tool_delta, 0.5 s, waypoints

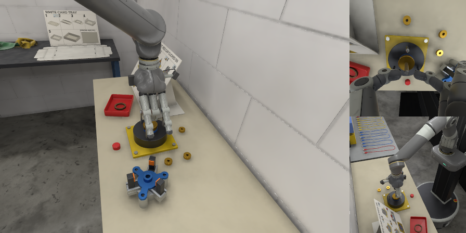R -62 401 546, 1 100 -3, 35 -4 -94, 28, tips 0 -27 157, 30 122 159, 0 24 160, -30 122 159. Camera 523, 4 60 80, 100 -7 0

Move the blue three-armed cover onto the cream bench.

R487541468501500511523t500490501i500504496m500510501r500501499
